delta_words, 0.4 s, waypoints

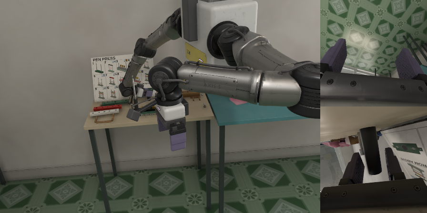R -141 813 1841, 78 41 48, -53 0 85, 42. L -5 439 702, 0 100 0, -30 0 95, 94. Base. Camera 1628, -4 45 89, 100 8 0

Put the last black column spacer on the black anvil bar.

R left 1 close 42 L right 0 B500500500
